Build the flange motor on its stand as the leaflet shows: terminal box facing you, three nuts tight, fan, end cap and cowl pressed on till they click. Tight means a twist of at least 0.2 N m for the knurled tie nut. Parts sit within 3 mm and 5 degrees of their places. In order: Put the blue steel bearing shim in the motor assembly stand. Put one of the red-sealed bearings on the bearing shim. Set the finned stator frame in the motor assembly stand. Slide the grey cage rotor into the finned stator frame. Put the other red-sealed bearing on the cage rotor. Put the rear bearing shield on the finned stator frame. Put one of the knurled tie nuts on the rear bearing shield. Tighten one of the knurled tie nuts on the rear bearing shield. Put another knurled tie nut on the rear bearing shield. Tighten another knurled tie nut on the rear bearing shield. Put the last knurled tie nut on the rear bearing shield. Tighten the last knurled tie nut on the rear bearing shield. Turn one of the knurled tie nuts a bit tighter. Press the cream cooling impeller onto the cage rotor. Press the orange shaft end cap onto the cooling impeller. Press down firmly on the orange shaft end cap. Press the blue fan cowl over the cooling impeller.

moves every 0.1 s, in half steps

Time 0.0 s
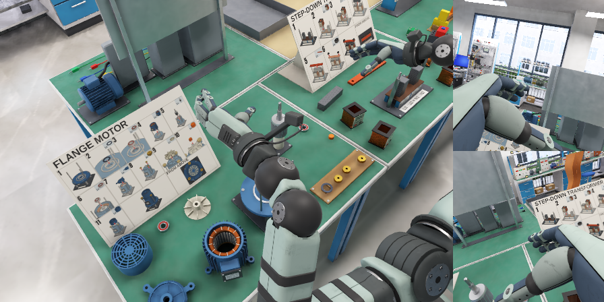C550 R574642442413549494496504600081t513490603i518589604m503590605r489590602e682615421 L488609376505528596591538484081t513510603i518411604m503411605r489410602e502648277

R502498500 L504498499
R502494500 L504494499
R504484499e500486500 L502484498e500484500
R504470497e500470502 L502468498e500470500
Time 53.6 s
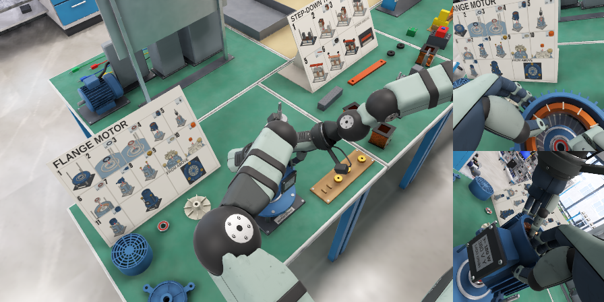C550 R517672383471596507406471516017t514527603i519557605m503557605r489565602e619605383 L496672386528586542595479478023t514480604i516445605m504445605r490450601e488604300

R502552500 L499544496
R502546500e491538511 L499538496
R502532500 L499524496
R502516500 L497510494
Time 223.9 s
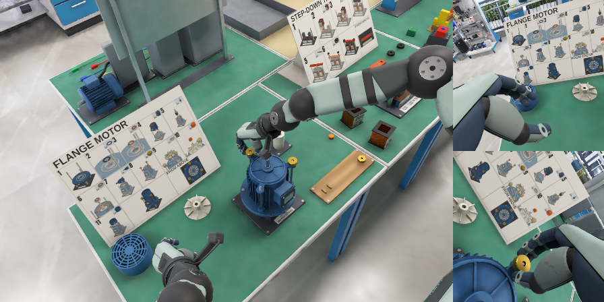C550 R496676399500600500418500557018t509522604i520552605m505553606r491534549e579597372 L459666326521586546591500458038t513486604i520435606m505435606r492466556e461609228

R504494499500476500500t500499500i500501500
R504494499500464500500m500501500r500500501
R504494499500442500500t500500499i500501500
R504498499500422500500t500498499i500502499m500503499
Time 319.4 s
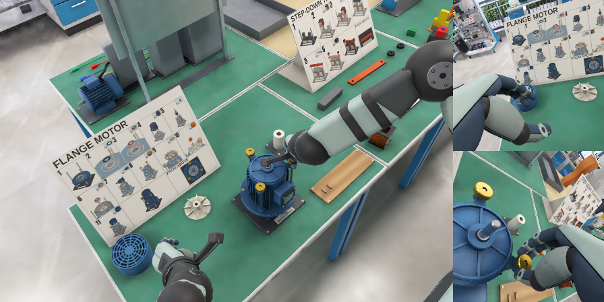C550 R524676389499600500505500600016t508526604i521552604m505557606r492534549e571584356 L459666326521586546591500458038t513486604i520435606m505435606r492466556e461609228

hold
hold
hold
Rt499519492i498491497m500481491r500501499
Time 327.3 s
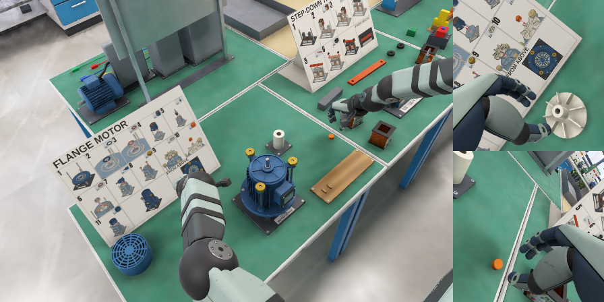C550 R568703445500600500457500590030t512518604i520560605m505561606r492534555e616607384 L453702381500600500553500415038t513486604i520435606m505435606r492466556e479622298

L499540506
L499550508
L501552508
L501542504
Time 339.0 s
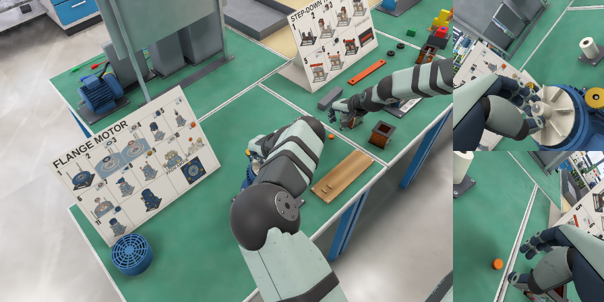C550 R568703444500600500457500590030t512518604i520560605m505561606r492534555e616607384 L506671386500600503558502418012t513474603i523446606m505454604r491464547e500597305

L500502498t500510501i500493499m500487501r500501503
Lt500513502i498492500m500483501r500502505
L501498496t500514501i497495500r500502505
L497492494502500500500t500505501i498499501m501489502r500501505
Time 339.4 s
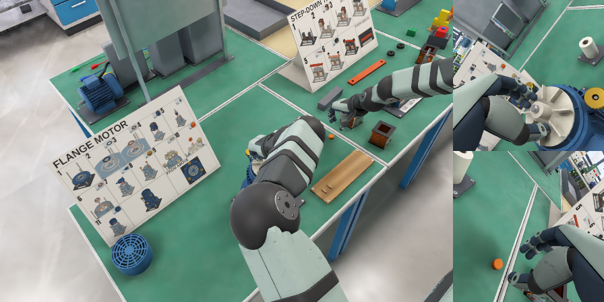C550 R568703445500600500457500590030t512518604i520560605m505561606r492534555e616607384 L506671386500600502558502418036t512487604i521438605m505438604r492466552e500597305

L486480490505498495500t500498500i499501500m500498501r500501504e478498489
L471472482511494490500t500499500i499497500m500498500e456496474
L448470473518490483500t500503500i499493500m500496500
L426474464523486477500t500508500i500490500m500492500
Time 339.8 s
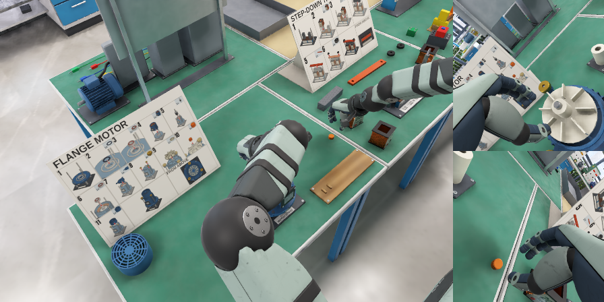C550 R568703445500600500457500590030t512518604i520560605m505561606r492534555e616607384 L498666383509599512562504422041t512487605i520434605m505434605r492466555e491595299

L405488455524482472500t500511500i500489500m500490500
L391506447524480472500t500512500i500489500m500489500
L385524444521478477500t500512500i500489500m500489500
L383536444516478484500t500511500i500489500m500489500e430552419
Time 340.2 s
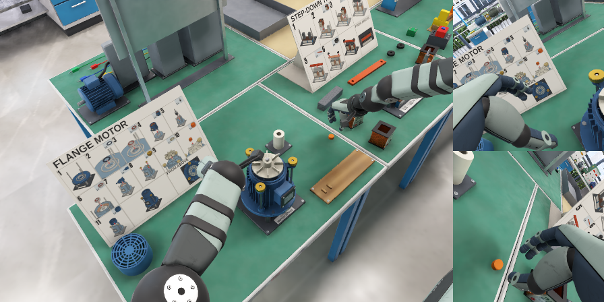C550 R568703444500600500457500590030t512518604i520560605m505561606r492534555e616607384 L476669373523592530574503433069t512502605i520420606m505420605r492466555e472599279

L383546446509478491500t500511498i500492499m500489500
L385552446503478495500i500493499m500492500
L386554448500478498500m500495500
L386556448500478498500t500501500
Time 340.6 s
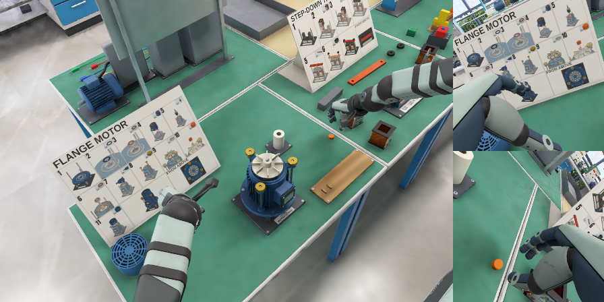C550 R568703444500600500457500590030t512518604i520560605m505561606r492534555e616607384 L452680362521591536584502445081t512510603i520413605m505411605r492466555e463608267

L387556445500478498500
L389556445500478500500
L391552447500478500500
L400550452500480498500e491542493
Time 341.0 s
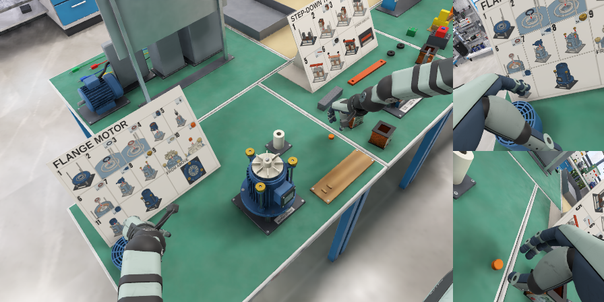C550 R568703444500600500457500590030t512518604i520560605m505561606r492534555e616607384 L428691351517591539591501459081t512510603i520413605m505410605r492466555e460616261

L415542459500482498500e493542497
L433532467498486500500e499530504
L454520476500490500500
L474512486500494500500
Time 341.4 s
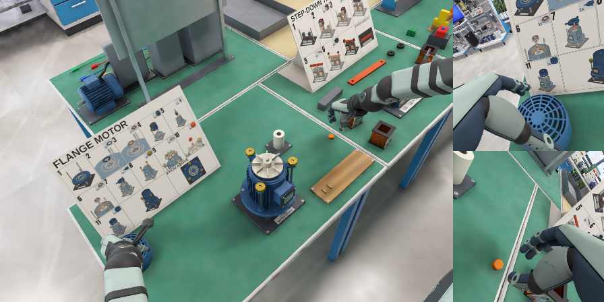C550 R568703444500600500457500590030t512518604i520560605m505561606r492534555e616607384 L415698346514591540595500467081t512510603i520413605m505410605r492466555e459622260

L489504491
L497500496
hold
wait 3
L504498501
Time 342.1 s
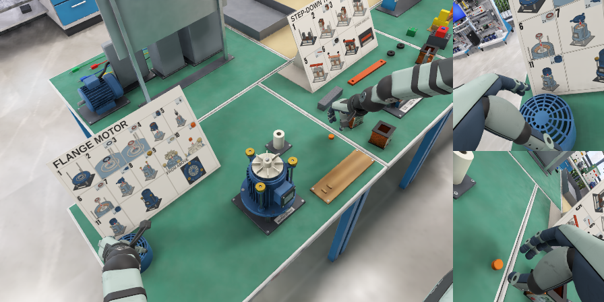C550 R568703444500600500457500590030t512518604i520560605m505561606r492534555e616607384 L414698345513591540595500468081t512510603i520413605m505410605r492466555e459623261

hold
hold
hold
R498510498
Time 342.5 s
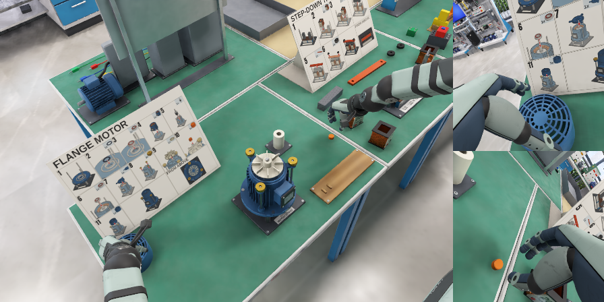C550 R568703444500600500457500590030t512518604i520560605m505561606r492534555e616607384 L414698346513591540595500468081t512510603i520413605m505410605r492466555e459623261

R496522501
R494538503
R492550503
R494550501
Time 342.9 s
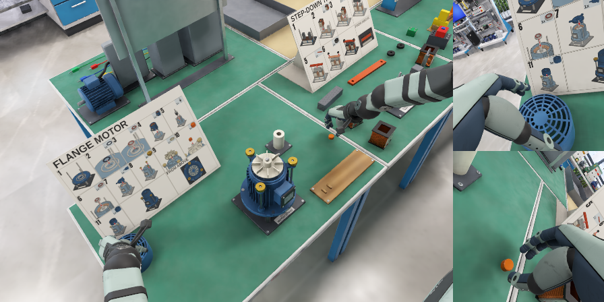C550 R566712445500600500457500590030t512518604i520560605m505561606r492534555e612613386 L414698346513591540595500468081t512510603i520413605m505410605r492466555e459623261

R496542501
R500526500
R500514498
hold
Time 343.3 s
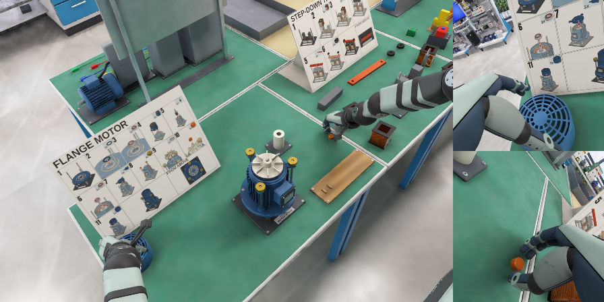C550 R566718446500600500457500590030t512518604i520560605m505561606r492534555e610618387 L414698346513591540595500468081t512510603i520413605m505410605r492466555e459622261

hold
R502498498
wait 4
R504498499
hold
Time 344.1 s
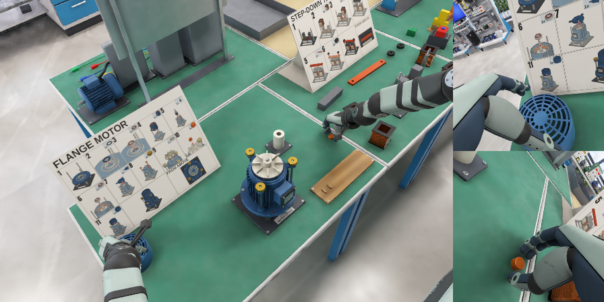C550 R566718446500600500457500590030t512518604i520560605m505561606r492534555e610618387 L414698346513591540595500468081t512510603i520413605m505410605r492466555e459623261

hold
hold
R500500498
R499502496
R499504496
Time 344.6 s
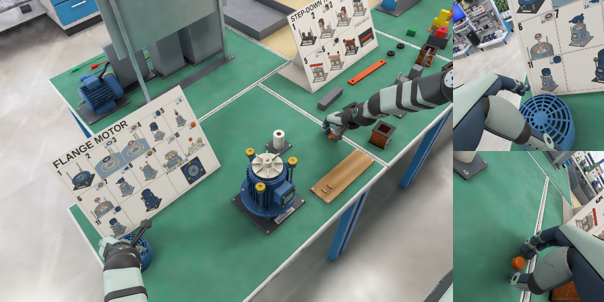C550 R566718446500600500457500590030t512518604i520560605m505561606r492534555e610618387 L414698346513591540595500468081t512510603i520413605m505410605r492466555e459623261

R502506498
R502506498
R502498498
hold
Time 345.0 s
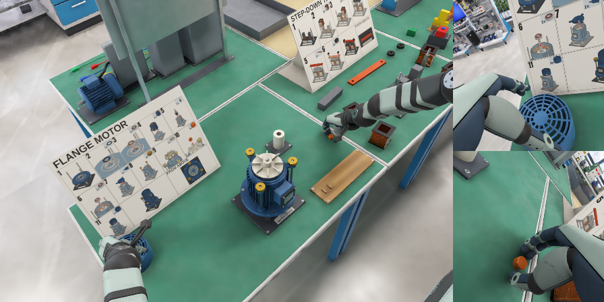C550 R566719446500600500457500590030t512518604i520560605m505561606r492534555e609619387 L414698346513591540595500468081t512510603i520413605m505410605r492466555e459623261

Rm500500499
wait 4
R502500500t500504500i500496500m500497500
Rm500496500
Rt500504500i500495500
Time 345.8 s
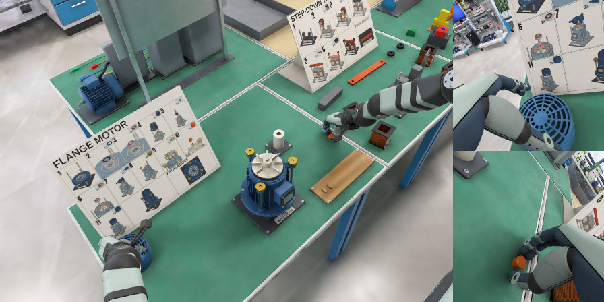C550 R566719446500600500457500590026t512520604i520558605m505558605r492534555e609619387 L414698346513591540595500468081t512510603i520413605m505410605r492466555e459623261

Rt500504500i500495500m500496500
Rt500504500i500495500m500496500
Rt500504500i500495500m500496500
Rt500504500i500495500m500496500
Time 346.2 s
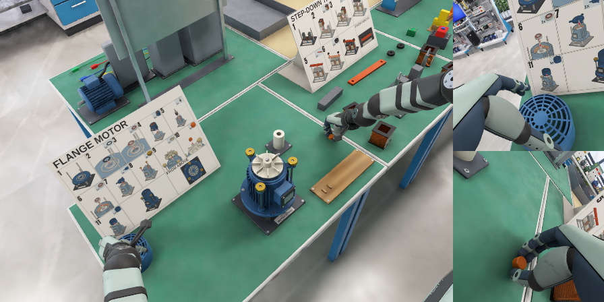C550 R566719446500600500457500590018t513523604i520553605m505554605r492534555e609619387 L414698346513591540595500468081t512510603i520413605m505410605r492466555e459623261

Rt500504500i500495500m500496500
Rt500503500m500496501
Rt500500499i500500499m500496501
Rm500495500
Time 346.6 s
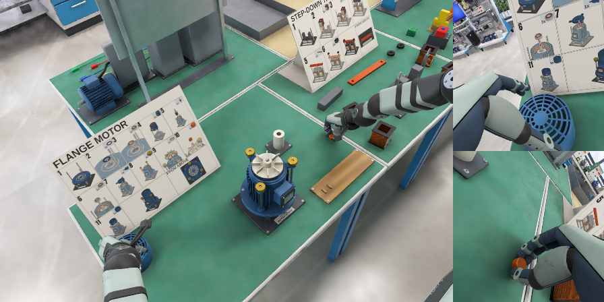C550 R566719446500600500457500590013t512524605i520549606m505550606r492534555e609619387 L414698346513591540595500468081t512510603i520413605m505410605r492466555e459623261

Rt501506499i499496499m500499499
R502500498t501512498i499494499m500498498r500500498
R502498498t501511498
R502494498r500500497
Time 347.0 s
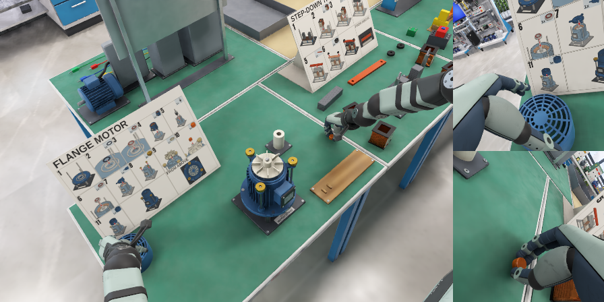C550 R566719446500600500457500590011t513525605i520549606m505550605r492534554e609619387 L414698346513591540595500468081t512510603i520413605m505410605r492466555e459623261

R499484496
R495472495r500500498
R488456486
R478442475t501508498r500500498
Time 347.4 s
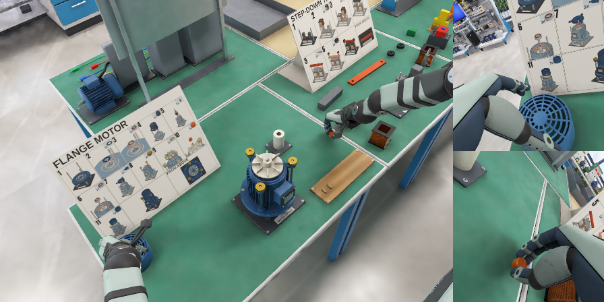C550 R565715445500600500457500590011t513525605i520549606m505550605r492534552e610615386 L414698346513591540595500468081t512510603i520413605m505410605r492466555e459623261

R464428463500498500500
R453418452
R445412441r500501498
R438410434500498500500
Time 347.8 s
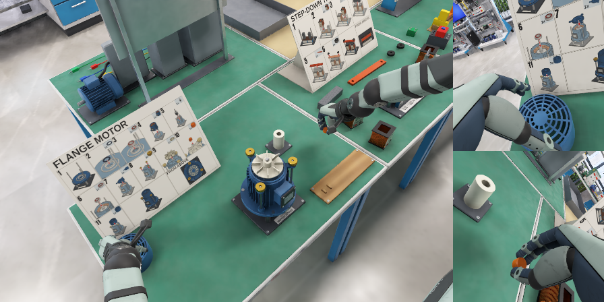C550 R556697435500600500456500590011t513525605i520549606m505550605r492534550e610601382 L414698346513591540595500468081t512510603i520413605m505410605r492466555e459623261

R434410433
R434410433500498498500
R434410431
R431412429498496500500e467452464
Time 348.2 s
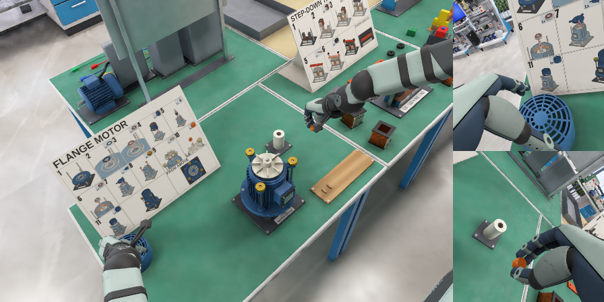C550 R544681423500600501455500589011t513525605i520549606m505550605r492535549e603588375 L414698346513591540595500468081t512510603i520413605m505410605r492466555e459623261

R431422427
R429434425500496500500
R424448422500496500500
R420460416500496500500
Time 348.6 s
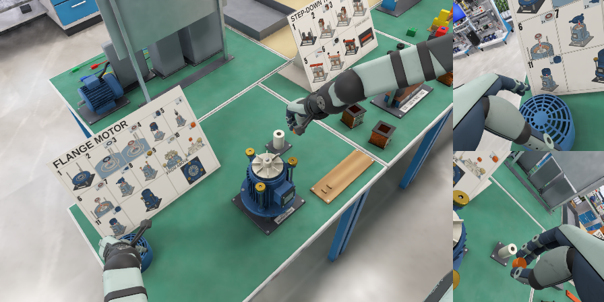C550 R526664405500600500452500588011t513525605i520549606m505550605r492535549e594579366 L414698346513591540595500468081t512510603i520413605m505410605r492466555e459623261

R424476420500496500500
R433490429500496500500
R447502443
R462504457498498500500
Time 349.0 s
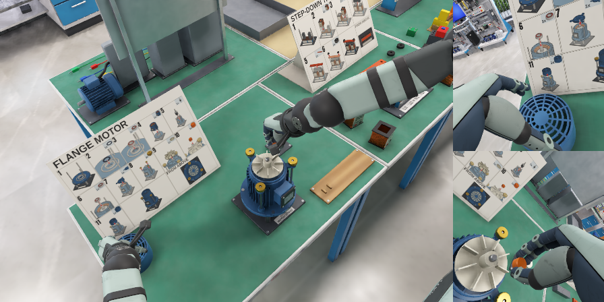C550 R513661391501600501450500587011t513525605i520549606m505550605r492535549e582577358 L414698345514591540595500468081t512510603i520413605m505410605r492466555e459623261

R476506473
R490508487
R499504494
R502500498
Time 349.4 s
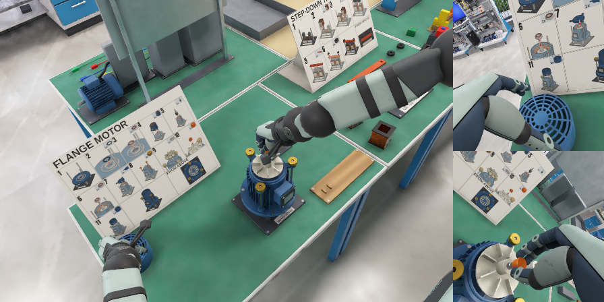C550 R508663386501600500450501587011t513525605i520549606m505550605r492535549e578578357 L414698346514591540595500468081t512510603i520413605m505410605r492466555e459622261

hold
hold
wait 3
R504500501
hold
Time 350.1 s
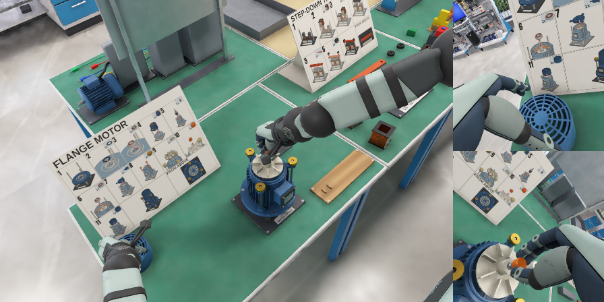C550 R508663386501600500450501587011t513525605i520549606m505550605r492535549e578578357 L414698345514591540595500468081t512510603i520413605m505410605r492466555e459622261

hold
R504498499
R504500499
R502504498
R501508496
R502510498
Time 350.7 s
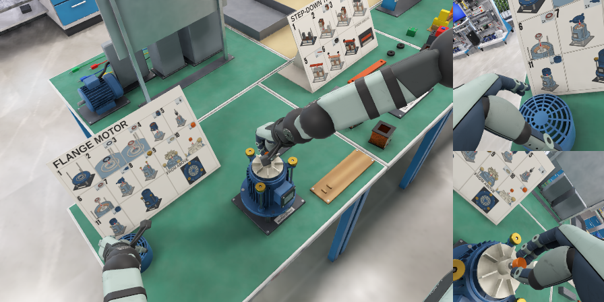C550 R508664386501600500450501587011t513525605i520549606m505550605r492535549e578579357 L414698345514591540595500468081t512510603i520413605m505410605r492466555e459623261

R502510498
R502510500
R504510499
R504510499
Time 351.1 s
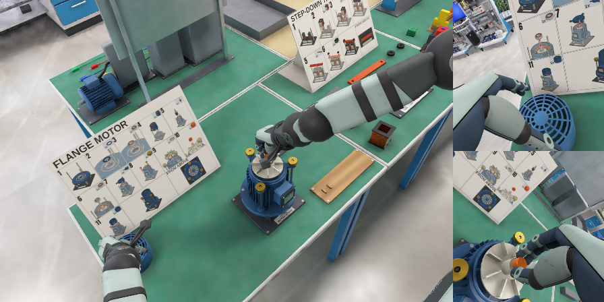C550 R508666386501600500450501587011t513525605i520549606m505550605r492535549e577580357 L414698345514591540595500468081t512510603i520413605m505410605r492466555e459623261

Ri499494498r500501499
hold
hold
Rt501505499i499496499m500498500
Rt500501500i500499500m500499500
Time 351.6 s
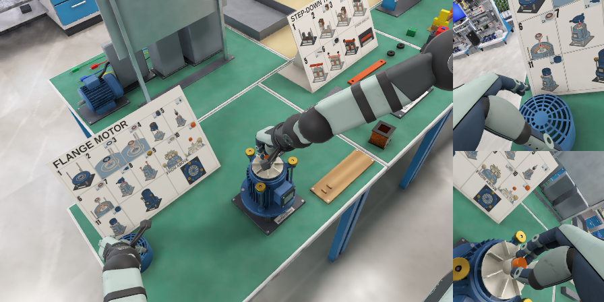C550 R508667386500600500450500587011t512525605i520549606m505550605r492536548e576580357 L414698345514591540595500468081t512510603i520413605m505410605r492466555e459623261

Rt500499500i500501500m500501500
hold
Rt500499500i500501500m500501500
Rt500499500i500501500m500501500
Rt500497500i500504500m500504500
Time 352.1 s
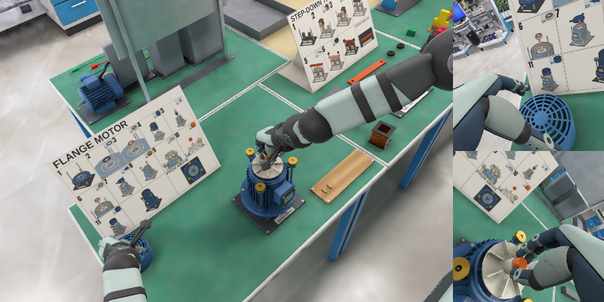C550 R508667386501600500450501587015t512523605i521550606m506551605r492536548e576580357 L414698345514591540595500468081t512510603i520413605m505410605r492466555e459623261

Rt500495500i499508500m500508500r500499503
Rt500497500r500499504
Rt500499500m500503500r500499505
Rr500499504
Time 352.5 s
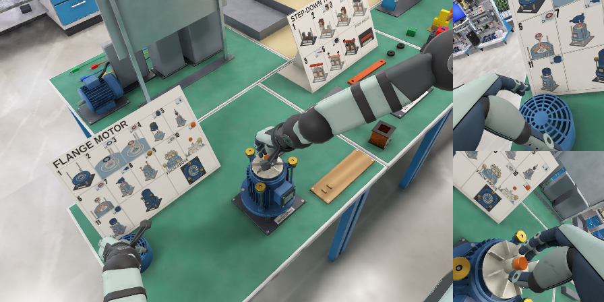C550 R508667386501600500450501587026t512520605i520558606m506559605r492535552e576580357 L414698345514591540595500468081t512510603i520413605m505410605r492466555e459622261

Rr500499504
hold
R504494499
R502488502
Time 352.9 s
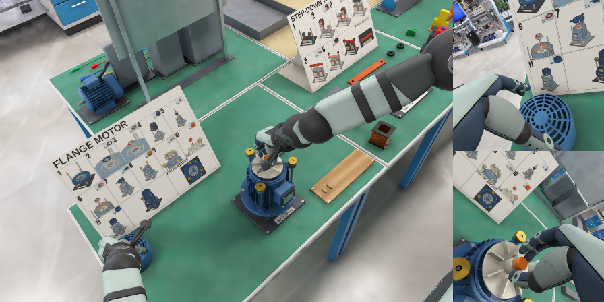C550 R508667386501600500450501587025t512520605i520558606m506558605r492534555e577580357 L414698345514591540595500468081t512510603i520413605m505410605r492466555e459622261

R501482504
R499478508
R496484517
R495494521
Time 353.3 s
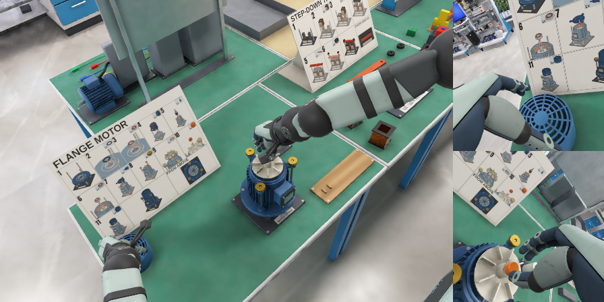C550 R507664388500600500450501587025t512520605i520558606m506558605r492534555e577579357 L414698345513591540595500468081t512510603i520413605m505410605r492466555e459622261

R496502517
R499502508
R502500502
hold
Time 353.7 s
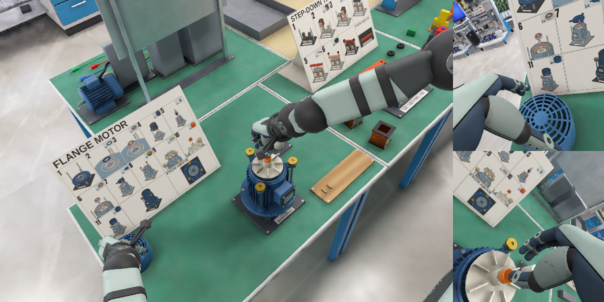C550 R506664390501600500450501587025t512520605i520558606m506558605r492534555e576580357 L414698346514591540595500468081t512510603i520413605m505410605r492466555e459623261

hold
hold
hold
R504502499
R504506499
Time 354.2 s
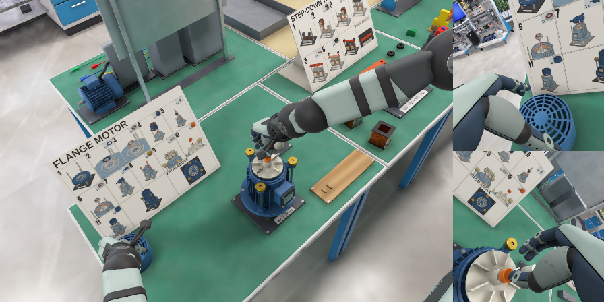C550 R506664390501600500450501587025t512520605i520558606m506558605r492534555e576580358 L414698345514591540595500468081t512510603i520413605m505410605r492466555e459622261

R504508499
R504510499
R504514499t501500500
R502518502t501500500
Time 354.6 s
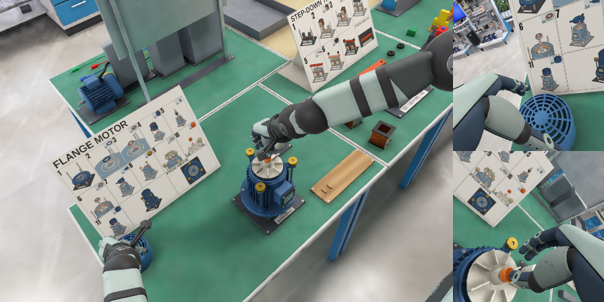C550 R506664390500600500450500587025t512520605i520558606m506558605r492534555e576581358 L414698345513591540595500468081t512510603i520413605m505410605r492466555e459623261

R502522502
R502500502500500500500
hold
hold
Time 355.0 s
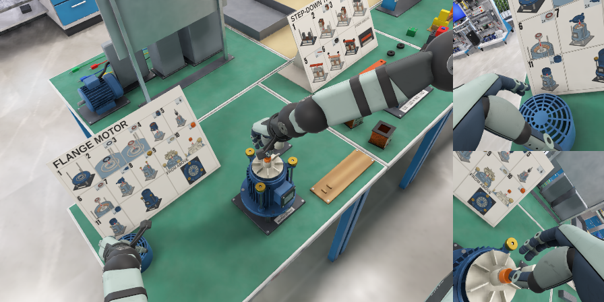C550 R506664391500600499450501587025t513520604i520558606m506558605r492534555e576581358 L414698345513591540595500468081t512510603i520413605m505410605r492466555e459623261

hold
hold
Rt500501500
R504502497
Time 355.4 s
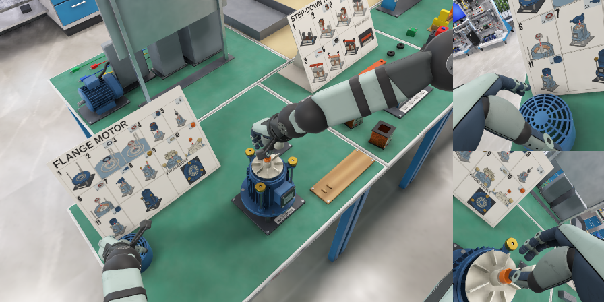C550 R506664391500600500450500587025t513521604i520558606m506558605r492534555e576581358 L414698345513591540595500468081t512510603i520413605m505410605r492466555e459623261

R504504497502498500500
R504506499
R504510499500500500500t500499500
R504514499
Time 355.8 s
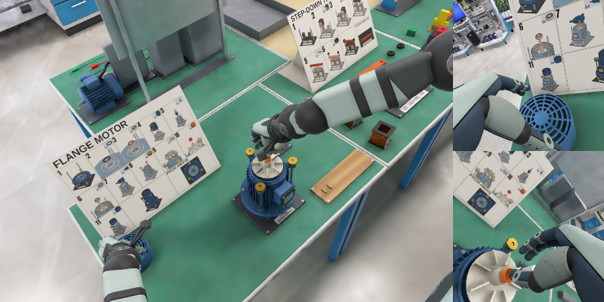C550 R506665390500600500450500586024t513522604i520558606m506558605r492534555e576580358 L414698345513591540595500468081t512510603i520413605m505410605r492466555e459623261

R504518499
R504522499
R504524499t500498501
R504526501
